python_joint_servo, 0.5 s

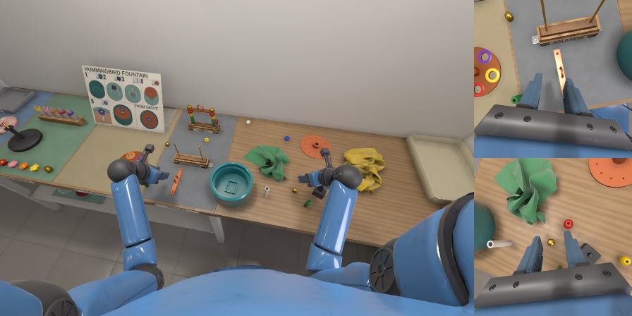R joints 29 -5 119 21 -92 146, 457 -329 118, 48 15 -86, 20 -98 -6, 40. L joints 14 5 108 18 -89 132, 542 259 118, 45 -21 -87, -58 -80 -11, 40. Torso joints 776. Base. Camera 100 -7 830, 56 -6 -83, -11 -99 0
right.servo_j([0.499, -0.095, 2.086, 0.371, -1.601, 2.543])
right.gripper.move(0.040)
left.servo_j([0.243, 0.080, 1.893, 0.316, -1.552, 2.303])
left.gripper.move(0.040)
torso.move(0.776)
base.move(0.000, 0.000, 0.000)

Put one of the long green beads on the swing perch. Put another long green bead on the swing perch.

right.servo_j([0.802, -0.182, 2.089, 0.671, -1.704, 1.992])
left.servo_j([0.501, -0.008, 1.876, 0.557, -1.345, 2.246])
